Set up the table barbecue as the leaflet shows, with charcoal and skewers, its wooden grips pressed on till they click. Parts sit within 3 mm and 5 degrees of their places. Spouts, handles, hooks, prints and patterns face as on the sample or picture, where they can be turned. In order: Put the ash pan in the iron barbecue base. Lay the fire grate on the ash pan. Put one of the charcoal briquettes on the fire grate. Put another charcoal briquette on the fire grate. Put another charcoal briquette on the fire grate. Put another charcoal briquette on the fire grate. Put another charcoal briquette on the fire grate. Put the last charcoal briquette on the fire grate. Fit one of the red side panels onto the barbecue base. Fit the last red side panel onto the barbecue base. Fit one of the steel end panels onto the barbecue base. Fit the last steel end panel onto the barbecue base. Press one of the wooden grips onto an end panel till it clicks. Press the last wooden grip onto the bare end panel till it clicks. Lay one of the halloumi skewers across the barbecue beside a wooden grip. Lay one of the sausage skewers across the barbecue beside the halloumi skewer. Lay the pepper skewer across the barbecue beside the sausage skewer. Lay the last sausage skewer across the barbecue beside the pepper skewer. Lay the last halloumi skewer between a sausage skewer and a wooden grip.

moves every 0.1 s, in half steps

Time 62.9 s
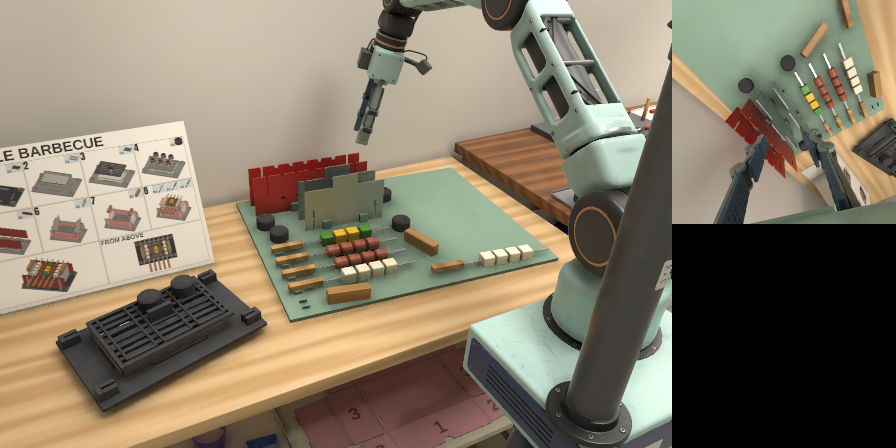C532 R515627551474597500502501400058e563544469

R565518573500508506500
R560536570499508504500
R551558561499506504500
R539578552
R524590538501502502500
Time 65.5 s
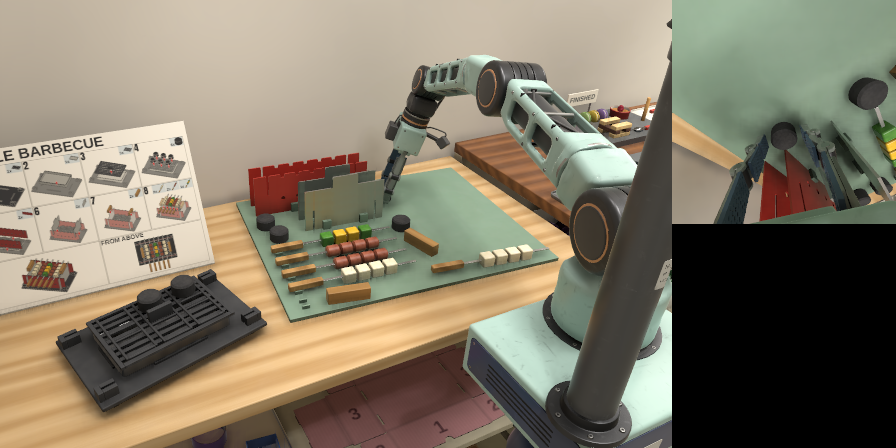C532 R530675571469595502495500400058e570584488

hold
hold
hold
hold
hold
R500500500500500500492
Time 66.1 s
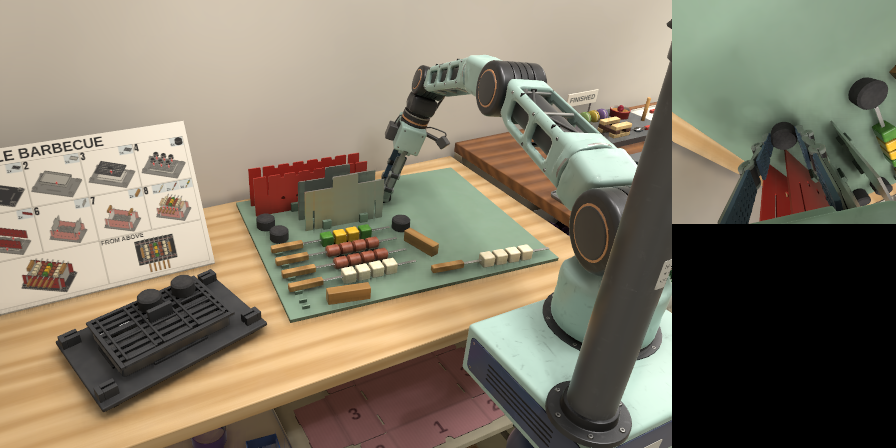C532 R530675571469595502495500400041e570584488

hold
hold
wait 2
R500490500
R500478500
R500456500
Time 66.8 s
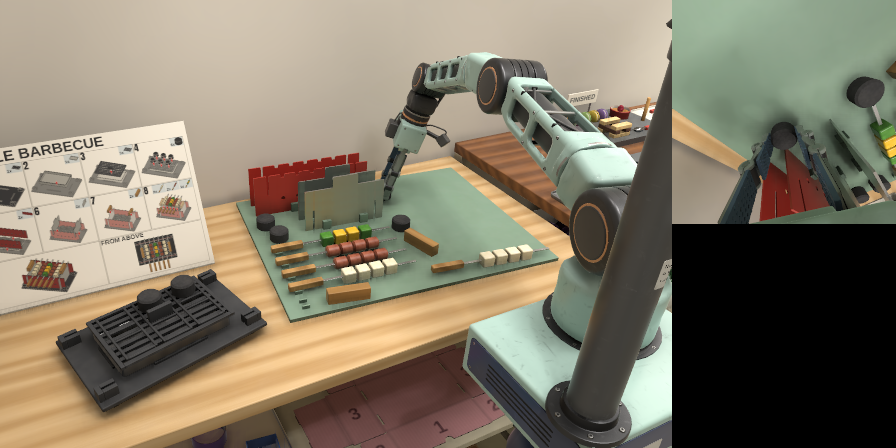C532 R530673571469595502495500400040e570583487

R500436500
R500420500
R500412500498500501500
R500420500
R500432500
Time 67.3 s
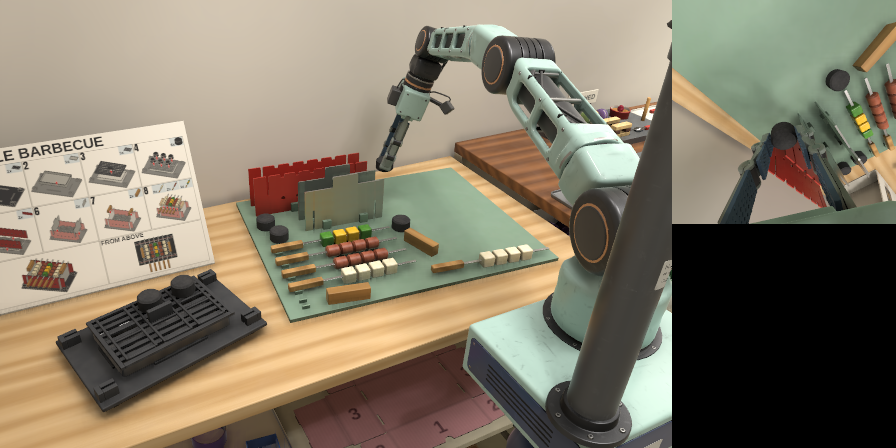C532 R530652571469595502495500400040e571573485

R500452500
R500470500
R500488500
hold
hold
B500501500
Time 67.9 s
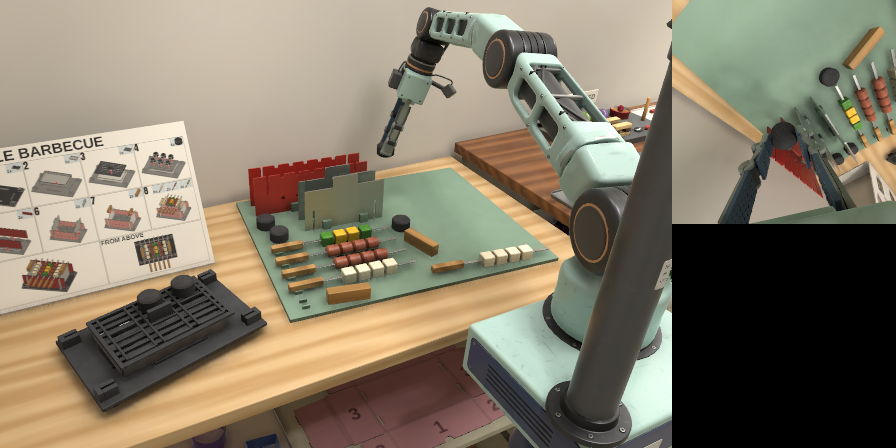C532 R530644571469595501495500400040e570571485

B500505500
B500513500
B500521500
B500525500
B500525500
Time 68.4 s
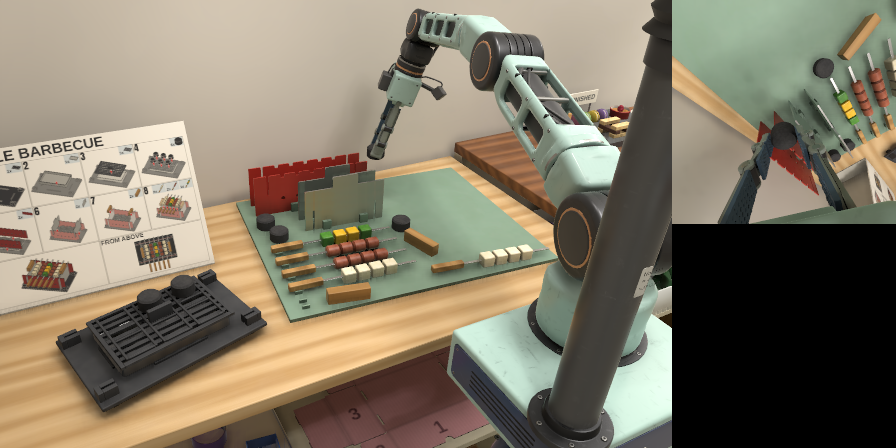C532 R522645568469595501495500400040e563571481

B500520500
B500512500
hold
hold
hold
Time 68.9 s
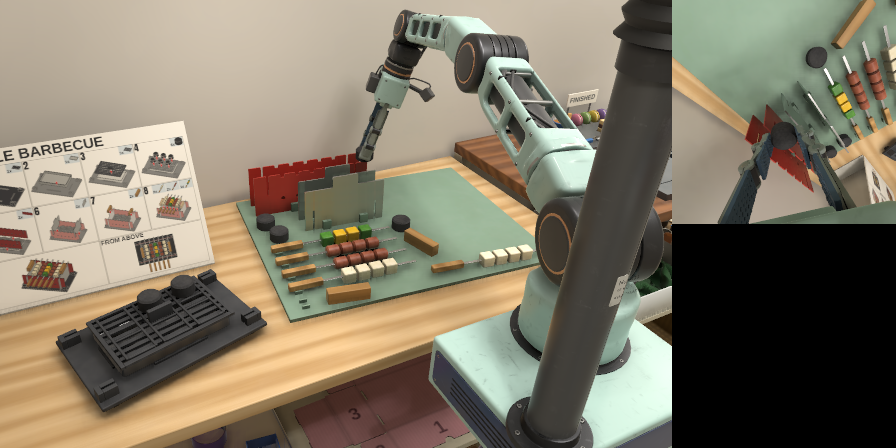C532 R517645565469595501495500400040e558571479

hold
hold
hold
R499488498
R496472493500502500500
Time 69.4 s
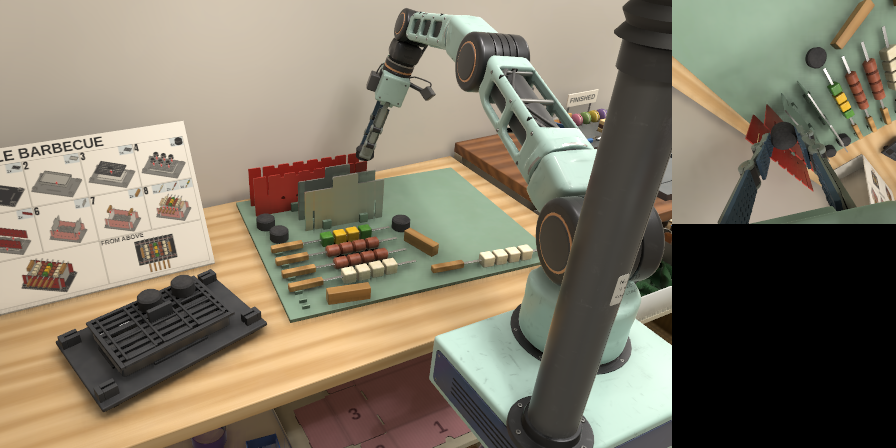C532 R517643565469595501495500400040e558571479

R483458474500508500500
R464452455500514500500
R446462436499520498500
R436478425499526498500
R431494422500528500500
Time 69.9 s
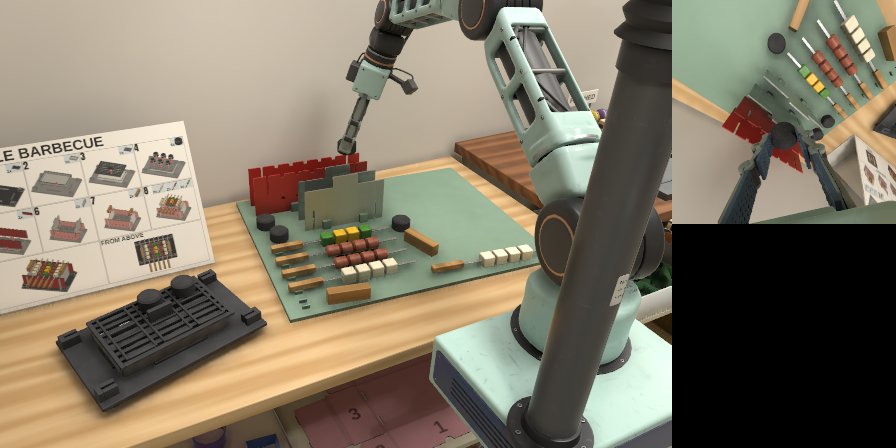C532 R504634550470595508477500403040e554547466

R430502420498528501500
R431508422497528499500
R429510423497528499500
R428510421500528500500
R432510424500528500500
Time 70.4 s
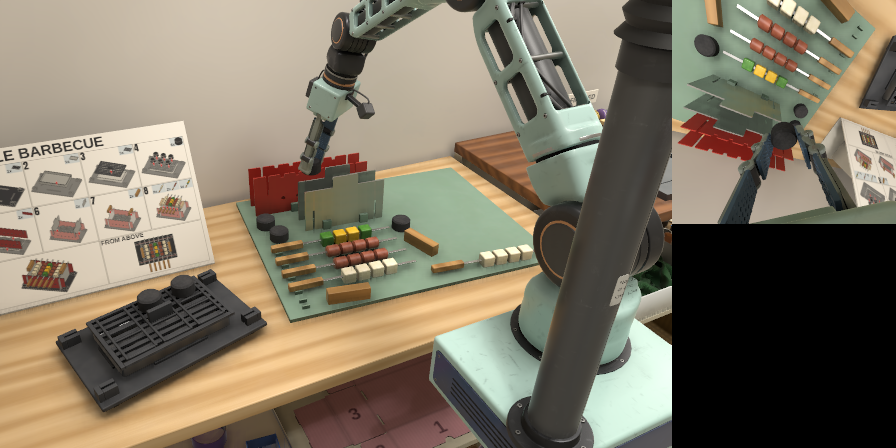C532 R485636528473595515451500413040e544533450

R429512423499528498500
R429514423499528498500
R429512423500528500500
R429512423500530500500
R430510425500530500500
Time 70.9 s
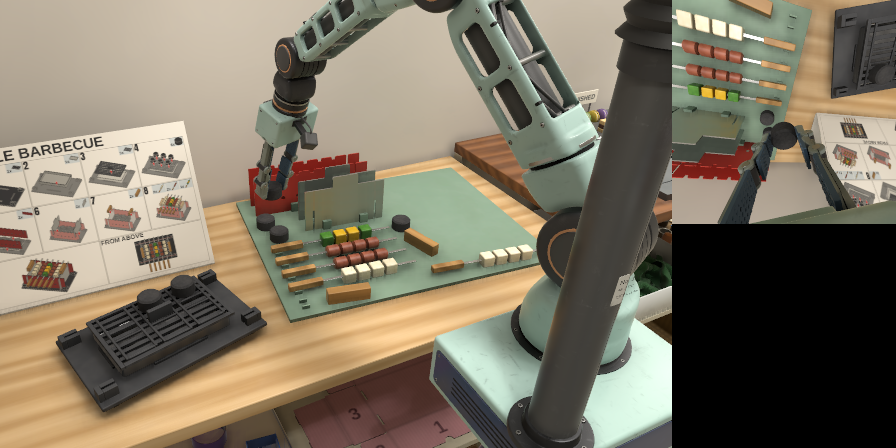C532 R465640507478595522429500429040e531529435

R429512423500528500500
R431512422500528500500
R432512424500530500500
R430512425500530500500
R430512425500528500500e442528435
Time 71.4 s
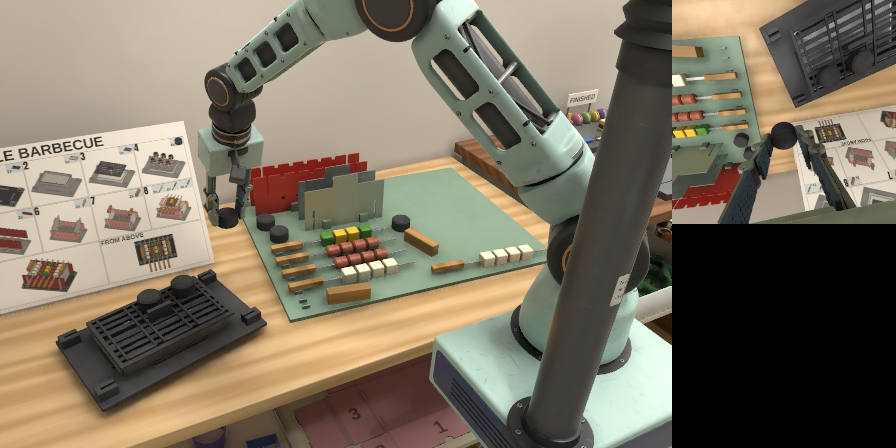C532 R447643488484595526414500449040e516533419

R429512423500528500500e444534437
R427512424500528500500
R430512425500530500500
R432514426501530502500
R429516423501528502500
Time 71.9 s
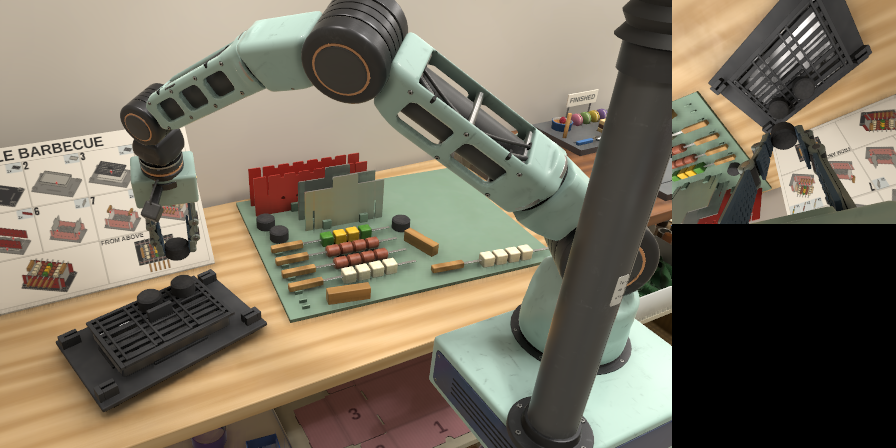C532 R426647464493595530403500478040e501544403

R430516425500528500500
R430520425500528500500
R431526429501526502500
R437532435501524502500
R449538444501520502500
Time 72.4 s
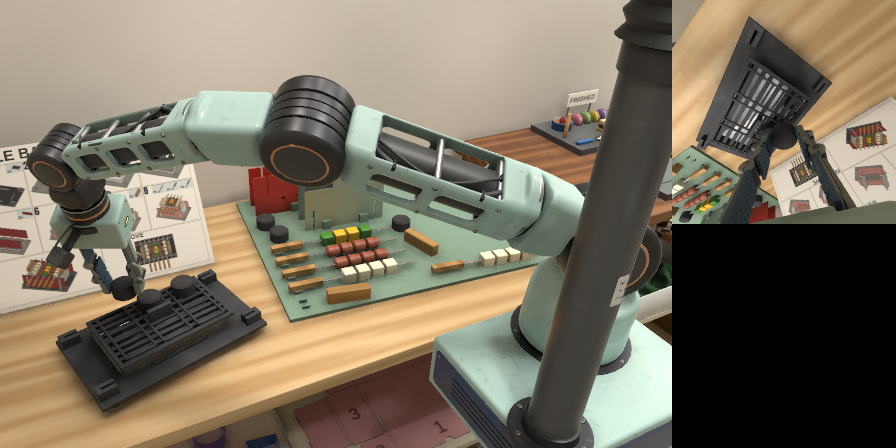C532 R409652446500595531400500501040e489565395

R467538467501512502500
R485530486499506503500
R496514499
hold
hold
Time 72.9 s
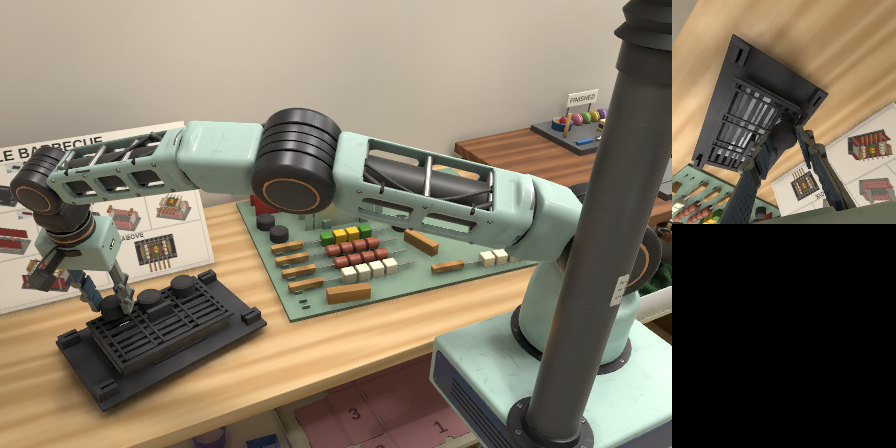C532 R405659441501595531400499507040e486574396

hold
hold
R499506498
R501512496
R499518496
R499520498
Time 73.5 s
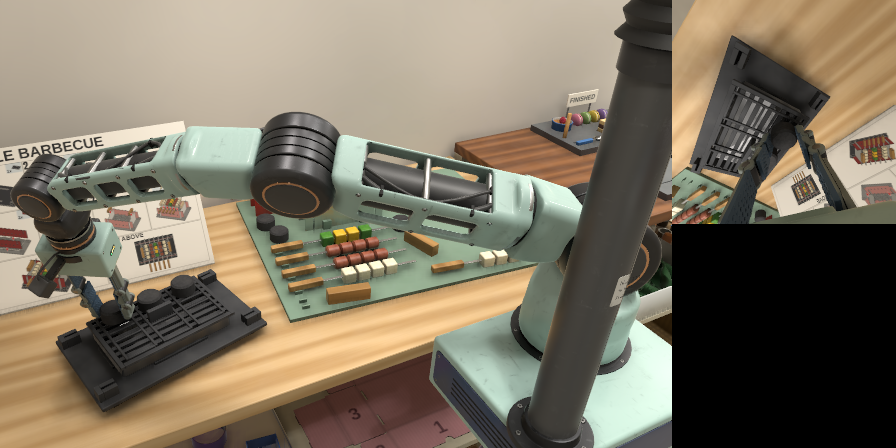C532 R404662440501595531400499507040e486575395

R500516500
R500510500500500500510
R500504500
hold
hold
hold
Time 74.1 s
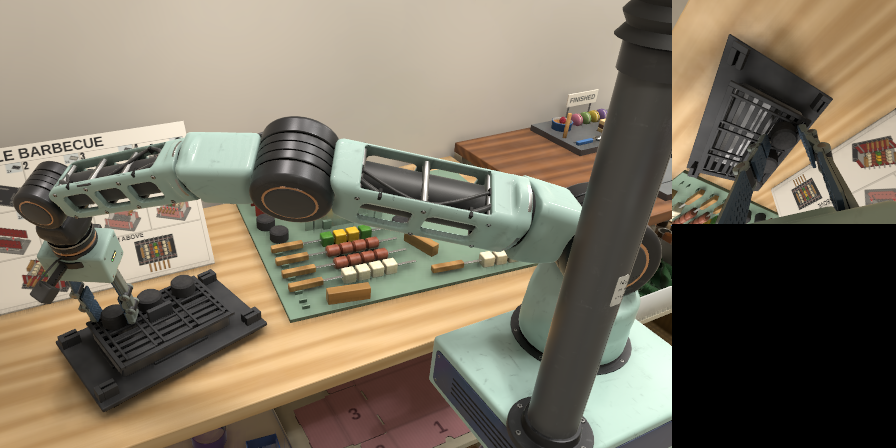C532 R404664441501595531400499507051e486576395

hold
R500488500
R502472499
R508450504
R517438511498500501507
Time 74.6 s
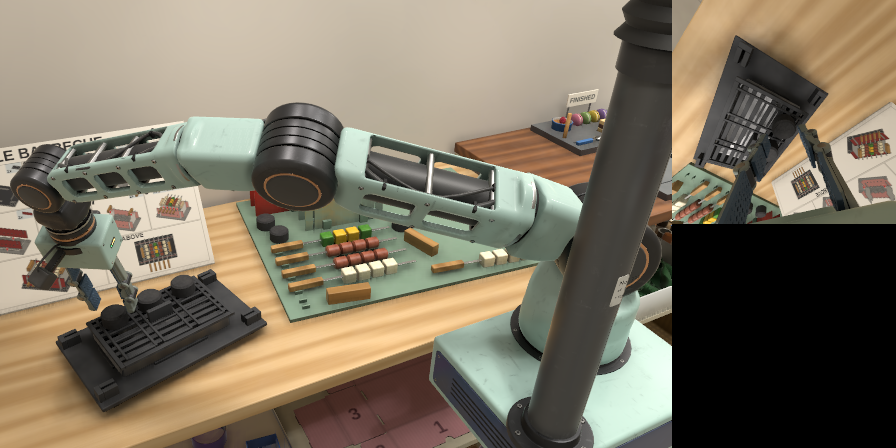C532 R405656441501595531400499507051e487572395

R543452534496500499500
R573480553496500499500
R585498562496500499500
R586502559494500500500
R585506562493500498500e532448521
